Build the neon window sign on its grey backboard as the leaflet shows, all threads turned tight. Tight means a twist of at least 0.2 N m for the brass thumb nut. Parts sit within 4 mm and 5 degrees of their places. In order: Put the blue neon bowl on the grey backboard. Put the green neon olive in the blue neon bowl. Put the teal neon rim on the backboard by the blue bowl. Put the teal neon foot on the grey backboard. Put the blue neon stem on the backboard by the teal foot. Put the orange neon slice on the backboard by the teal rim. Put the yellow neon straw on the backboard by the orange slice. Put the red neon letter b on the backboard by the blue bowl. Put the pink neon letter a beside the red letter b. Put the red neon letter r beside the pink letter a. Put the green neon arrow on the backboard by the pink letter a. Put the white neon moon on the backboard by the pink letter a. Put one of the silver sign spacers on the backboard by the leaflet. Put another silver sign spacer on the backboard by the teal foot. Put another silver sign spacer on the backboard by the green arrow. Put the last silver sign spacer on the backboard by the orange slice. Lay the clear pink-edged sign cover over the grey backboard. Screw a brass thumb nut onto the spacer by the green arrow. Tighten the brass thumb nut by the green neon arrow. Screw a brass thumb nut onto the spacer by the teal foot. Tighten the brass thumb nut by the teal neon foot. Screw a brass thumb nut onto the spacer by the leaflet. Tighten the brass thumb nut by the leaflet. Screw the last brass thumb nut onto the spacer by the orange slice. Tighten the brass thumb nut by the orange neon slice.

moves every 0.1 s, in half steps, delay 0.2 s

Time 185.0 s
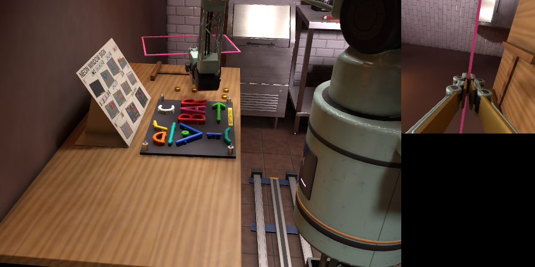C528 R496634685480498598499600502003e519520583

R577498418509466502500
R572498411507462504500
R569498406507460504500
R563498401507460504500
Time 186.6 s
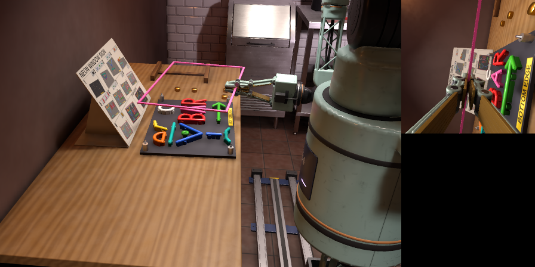C528 R532641596402499519500600503003e618524598

R493536441500486506500
R493534454499490504500
R494530468500492503500
R496526480502494504500
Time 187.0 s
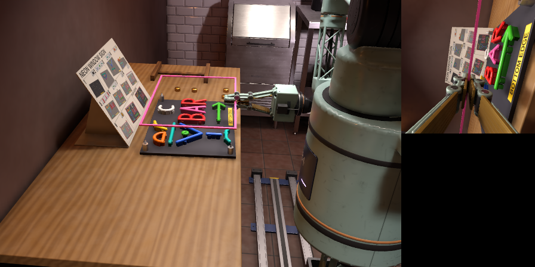C528 R530649583400499505499600503003e618532598

R498522487500496506500
R498516493
R498510499
R500504500
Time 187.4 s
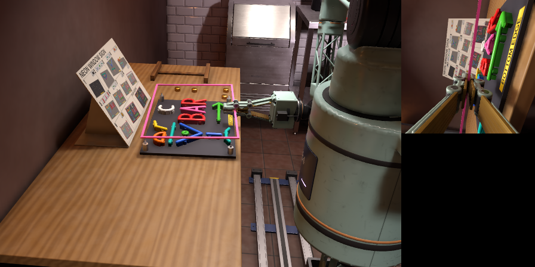C528 R530654579400499501499600502003e618538598

hold
R500500500499500507500
R500498500498502509500
hold
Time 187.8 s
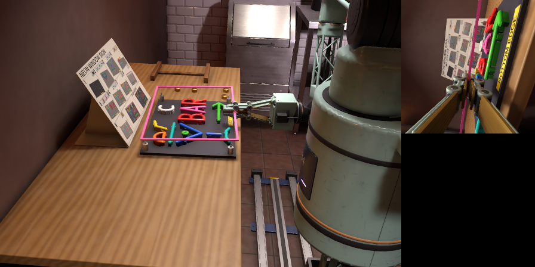C528 R530656579400500501500600502003e618540598

R500498500499498510500
hold
hold
R498496499500504506500
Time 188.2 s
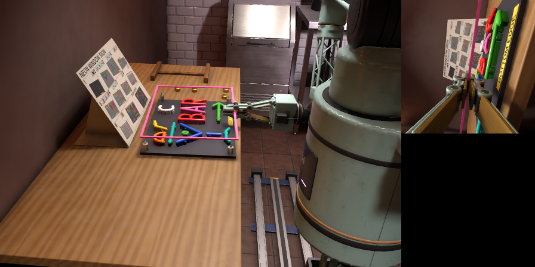C528 R530656579400497500497600501003e618542598

R500496497
R501498498499498507500
hold
hold
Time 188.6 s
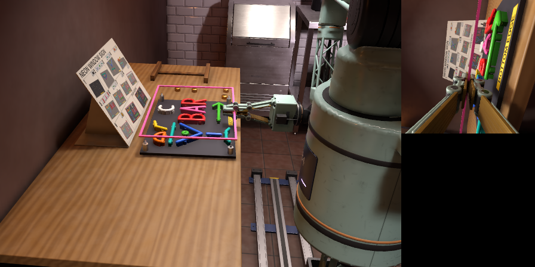C528 R530656578400497502497600500003e618542598

hold
hold
R500496500
hold
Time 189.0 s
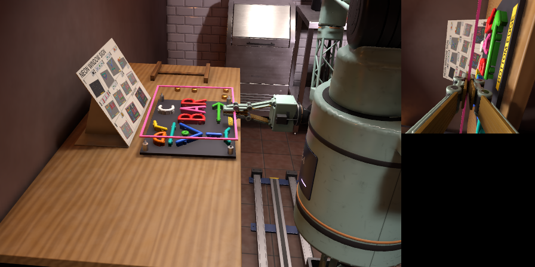C528 R530656579400498503498600501003e618542598

hold
hold
hold
hold
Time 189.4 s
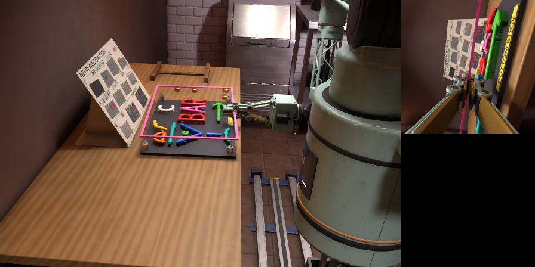C528 R530656579400497502497600501003e618542598

hold
hold
hold
R500502497
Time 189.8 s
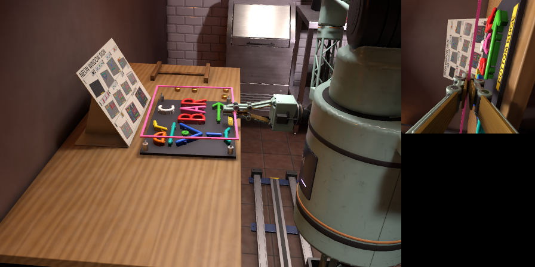C528 R530656579400497501497600501003e618542598

R498506496499500507500
R497508497499502507500
R497508497500504506500
R500506497
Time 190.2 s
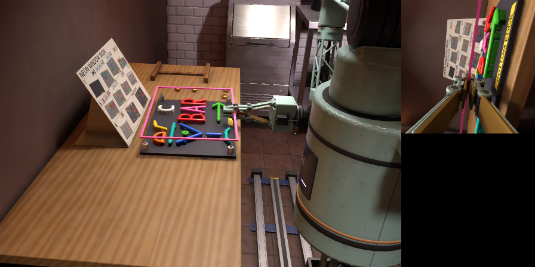C528 R529657578400497502497600500003e618543598

R501506496
R498508499
R498508499
R500508500
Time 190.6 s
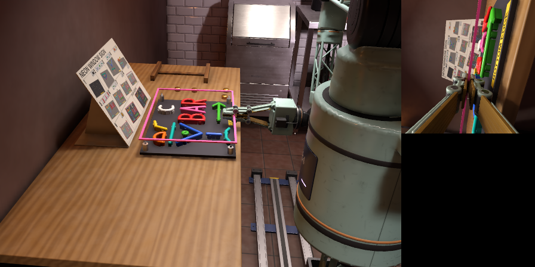C528 R529659578400497503497600500003e618545598

R501508498
R500510500
R500510500
R500508500
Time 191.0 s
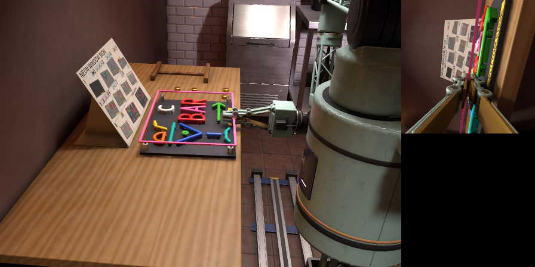C528 R529662577400497503497600500003e618548598

R500506500
hold
R500500500
hold
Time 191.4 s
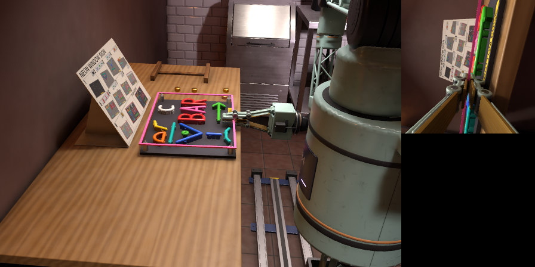C528 R529664578400497503497600500003e618550598

hold
R498498499500500500510
R498496499500500500507
hold
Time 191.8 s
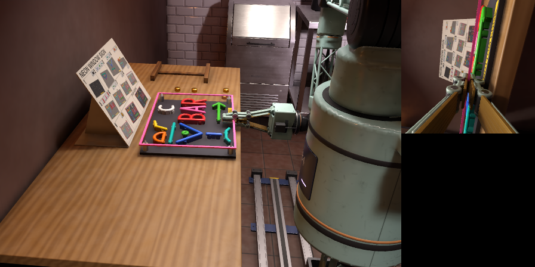C528 R529664578400498503498600500003e618550598

R502498501
R507502501
R513504501
R521508500
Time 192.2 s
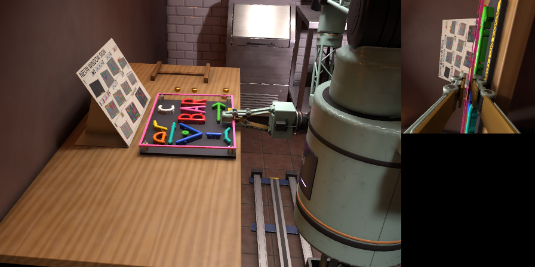C528 R529663577400498503498600500012e618549598

R528510501
R537510500
R541508499
R545504500
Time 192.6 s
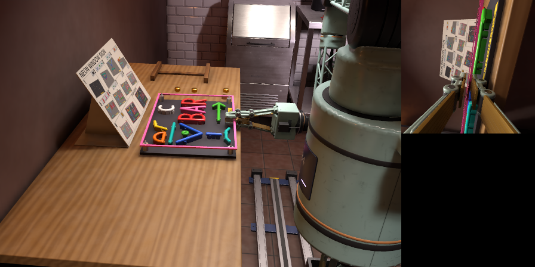C528 R534664577400498503498600500012e623550597

R545496500
R534470501
R521446500
R511438502503500497500
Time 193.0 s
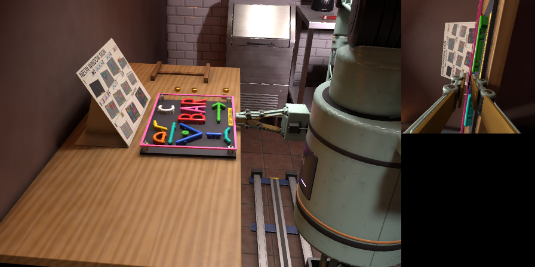C528 R543663577400497504497600500013e632550595

R509446505507500495500
R506462508508502494500
R502478510508502494500
R501490511508502494500
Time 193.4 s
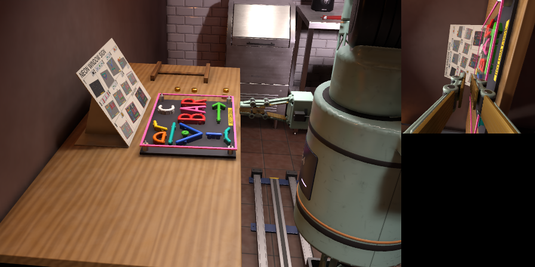C528 R545652578400501505501600503013e636537594

R498494511508504491500
R499498510509504489500
R499498510509504489500
R499500510508504491500
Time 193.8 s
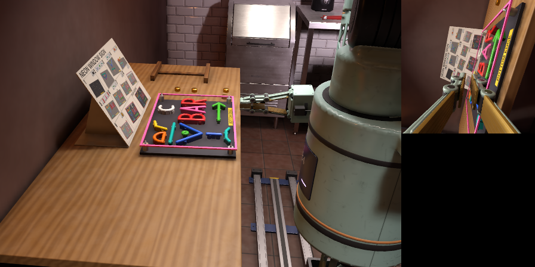C528 R545649580401507508507599509013e635529594

R498500511509506489503
R499500510508504488500
R498498509508504488500
R499498510508504488500
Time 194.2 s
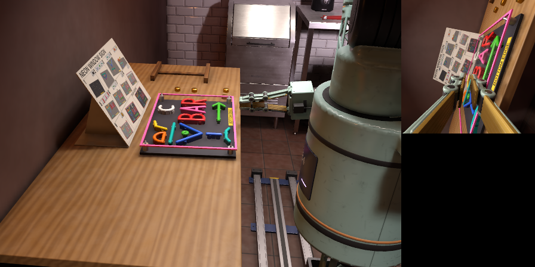C528 R545649582402514513516597516015e634522594

R499500510508502488500
R498500511508502488500
R498500511509502489500
R498500509509502489500
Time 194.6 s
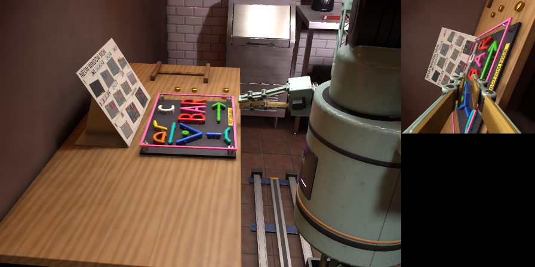C528 R545649584403520516523595521016e633517594

R499500507508502488500
R499500510508502488500
R498500511508502488500
R498500509508500488500
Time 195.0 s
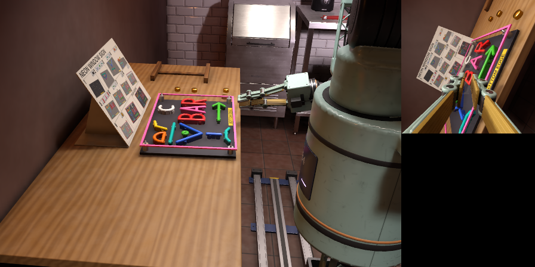C528 R544649586405527519531591526016e631512594

R498498509508500488500
R499500510506500490500
R499500510506500490500
R499500510508500488500
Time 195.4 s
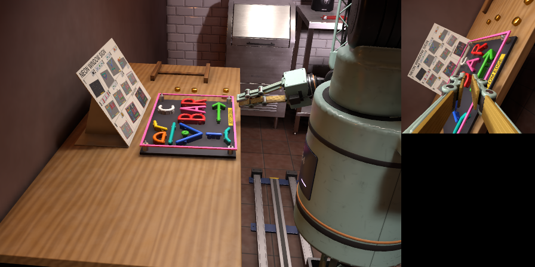C528 R544649588408533521538587531016e628506593

R499500507508500488500
R498500509506500490503
R498500509506500490500
R498500509506500490503
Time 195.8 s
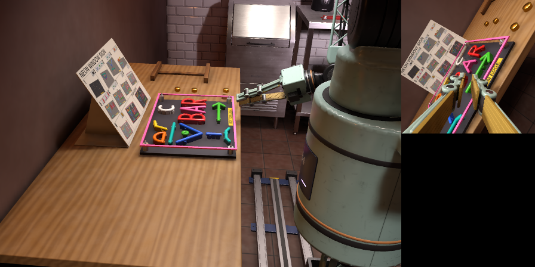C528 R544649590411539523545582536016e625501593

R499498507506500490500
R499500507506500490500
R499500507506498490500
R499500507506498490500
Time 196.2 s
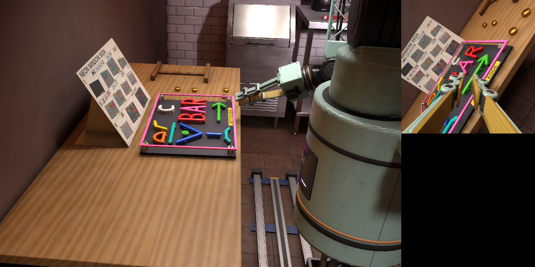C528 R544649592414544524550577540019e621496592

R499500507505498491500
R499500504502500494500
hold
hold
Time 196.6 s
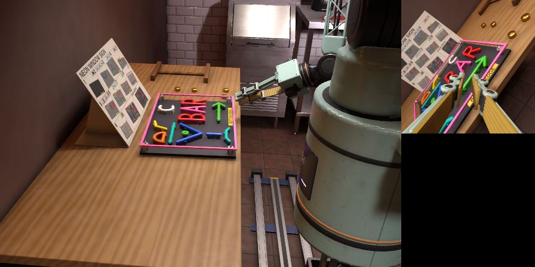C528 R543649593416548525554572544019e618492592

hold
R500500503504498495500
R499500507507498492500
R499500507505498491500
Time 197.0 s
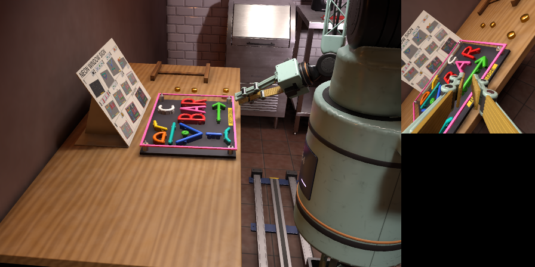C528 R543649594417549526555570544019e617491592

R499500507505500491500
R499498507505500491500
R498498506505498491500
R499500507505498491500
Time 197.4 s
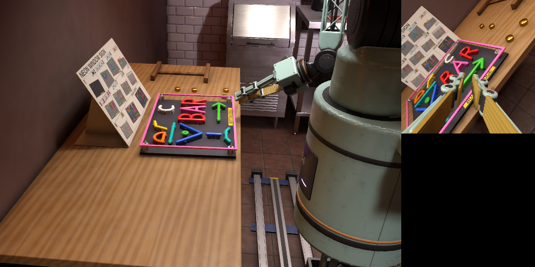C528 R543649595419553527559566547019e615488591

R499500507507498492500
R499500507506498490500
R499500507505498491500
R499500507505498491500
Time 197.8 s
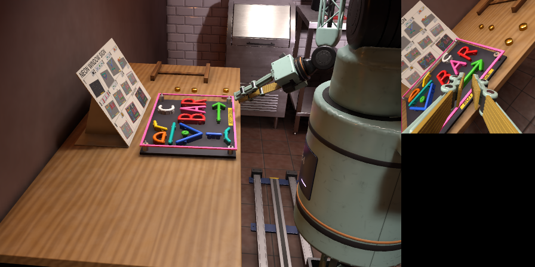C528 R543649597422556528561560551019e612485591

R498500509505498491500
R498500506505498491500
R499500507505498491500
R501500508504498493500
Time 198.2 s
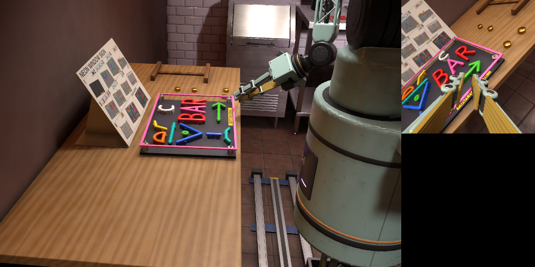C528 R543649598426560529564553555019e607481590

R499500507504498493500
R499500504505498491500
R499498504505498491500
R499498507505498491500
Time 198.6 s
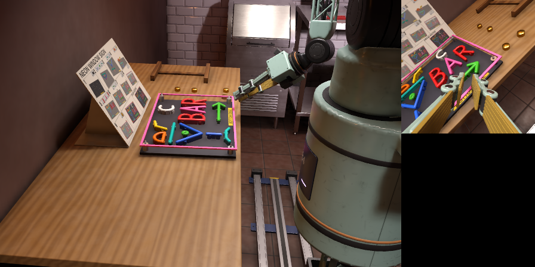C528 R543649600428563529566549557019e605479589

R499500507504498493500
R499502507504498493500
R500500506504498493503
R499500504505498491500
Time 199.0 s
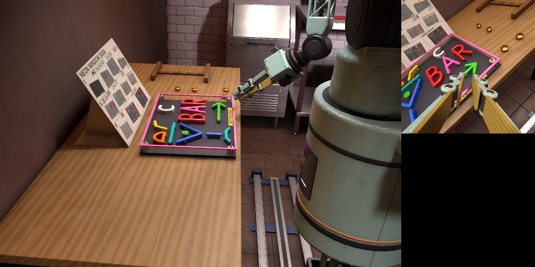C528 R542649601431566530567542560019e601476588

R498500506505498491500
R498500506504498493500
R499498507504498493500
R501498508504498493500
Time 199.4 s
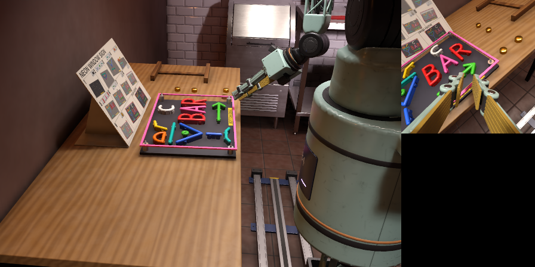C528 R542649602434568531568537563022e599474588

R499500507504498493500
R499502507505498491500
R499500507505498491500
R498500506504498493500
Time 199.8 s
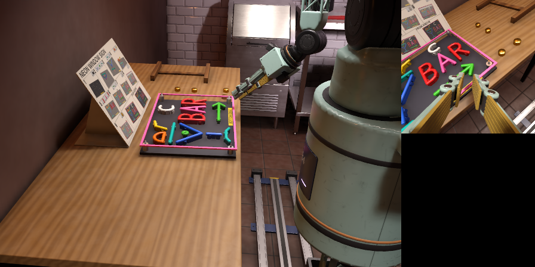C528 R542649604437571532569532565022e596472587

R500500506504498493500
R499500507502498491500
R499498507502498491500
R499498507504498493500
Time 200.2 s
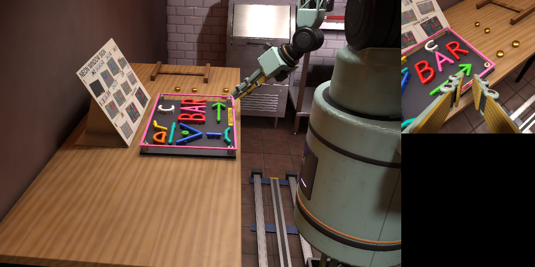C528 R542649605440573533569526567022e593470586

R499500507504496493500
R498500506504496493500
R498500506504498490500
R499500507504498490500
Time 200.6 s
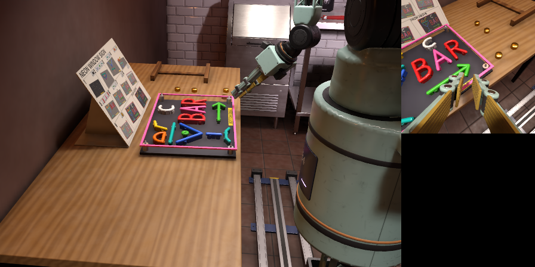C528 R542649607443575533569521570022e590468585

R499500507504496493500
R501500508504498493500
R499500507504498493500
R498500506505498491500
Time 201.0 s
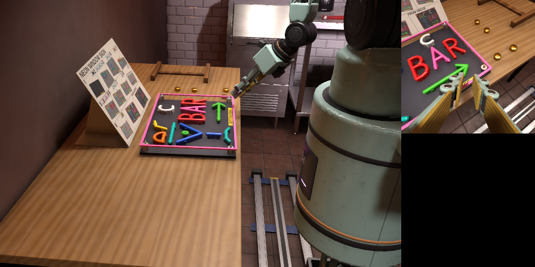C528 R542649609447578534568515572022e586465584

R501498508505496491500
R499498507502496491500
R499500507502498491503
R498500509502498491500
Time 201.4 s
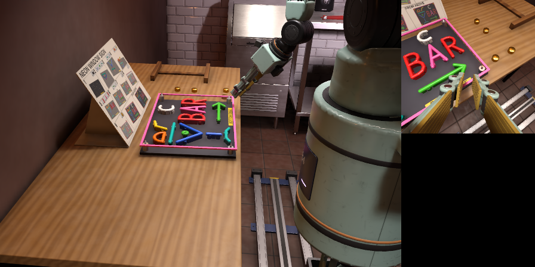C528 R541649610450579535567509574022e584464583

R498500509504496493500
R500500506502498494500
hold
hold
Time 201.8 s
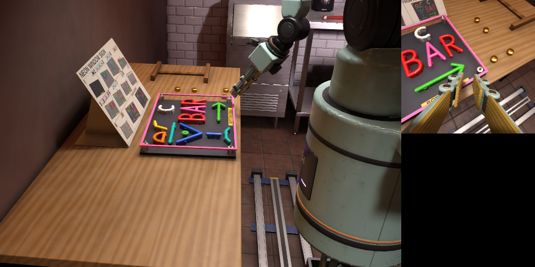C528 R541649611454581535565505576025e581462582

hold
hold
hold
R499500504501498496500
R499500507502496494500
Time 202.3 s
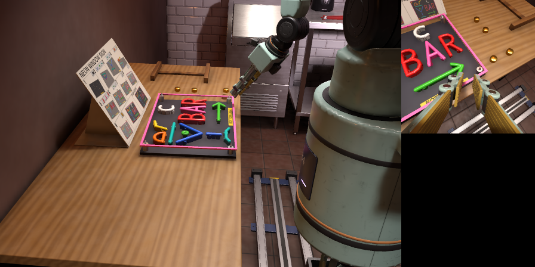C528 R541649611454582535566504575025e580462582

R498498509502496491500
R501498508504496490500
R498500509504496490500
R498500509504496490500
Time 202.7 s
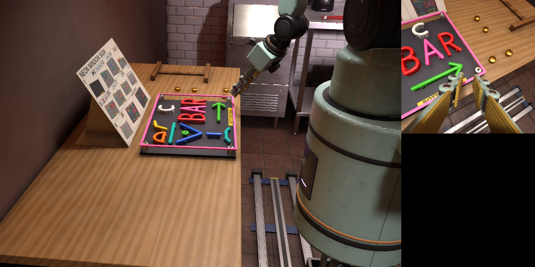C528 R541649613458583536563499577025e577460581

R498500509504496490500
R498498509502496491500
R499500510502498491500
R498500511504496490500
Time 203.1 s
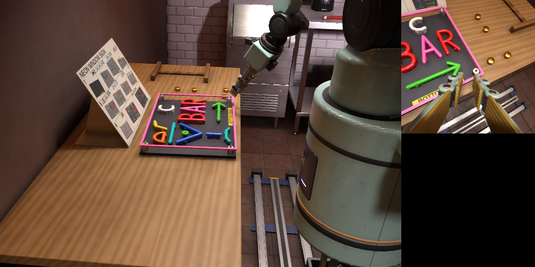C528 R541649615461585536561494579025e574459580

R498498511504496490500
R498498511504496490500
R499500513504496490500
R498500511502496489503
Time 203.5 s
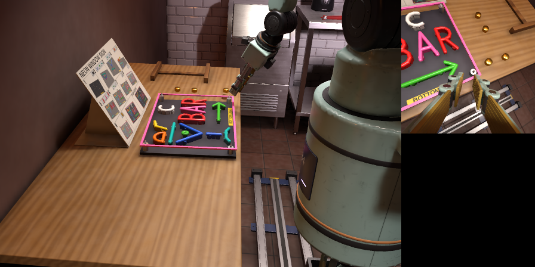C528 R540648617466587537557488581025e570457578

R498500511502496489500
R497498513502496489500
R498500514502494489500
R500498516503494487500
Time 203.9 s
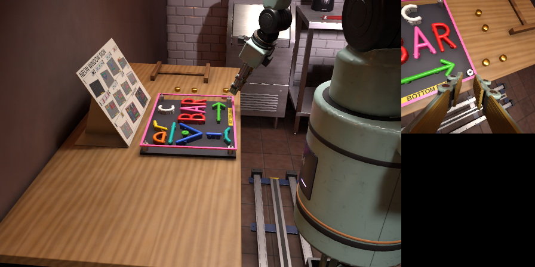C528 R540649620471588537554483583028e567456577

R500498516503496487500
R497500516501496487500
R496500517501494487500
R497498519501494487503
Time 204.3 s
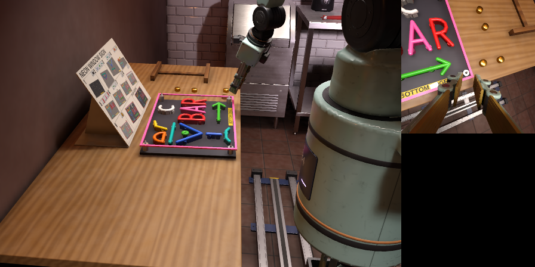C528 R540648623477590537548478585028e563455576

R498498517501494487500
R499498520501494487500
R496498523499494489500
R495498524498494487500
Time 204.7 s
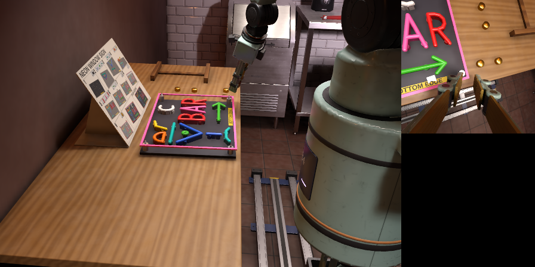C528 R539648627483592536541474587031e559455575

R495498527498494487500
R495498530496494489503
R495498533495492490500
R495498536492492491500
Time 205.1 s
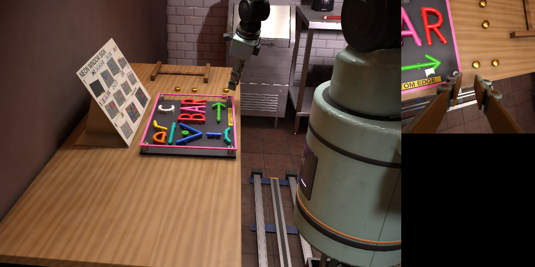C528 R538648632488594533535473589033e556455574

R494498537492492491500
R494498540492492493500
R496498541491492495500
R496498541490492496504
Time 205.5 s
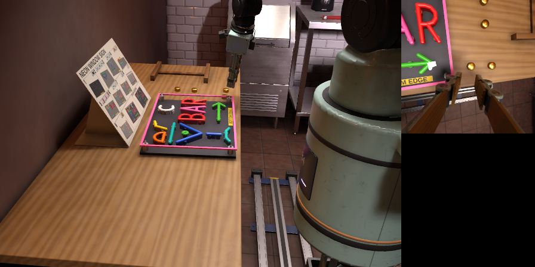C528 R537648640493596527528476593034e554456574

R496498539490492496500
R494498537491492495505
R494498540491490495500
R494498540493490496500
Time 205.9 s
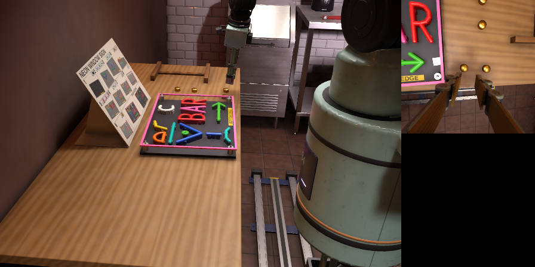C528 R536647649495598517521484597039e555462577

R494500540493492496500
R494498540493492496503
R494498540490492496500
R494500537490492496500
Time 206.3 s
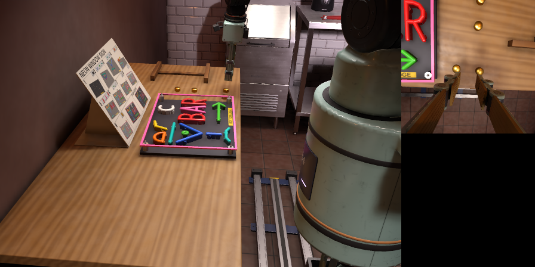C528 R535647656497599511514490598041e554466580

R493502539491492498500
R494508537494492498500
R495534533496494499500
R497560521497496500500
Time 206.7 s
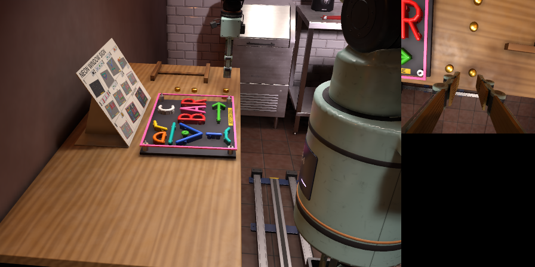C528 R533647666499600502507498600042e554477585

R499566510500498500500
R500550503
R500526500
R500510500
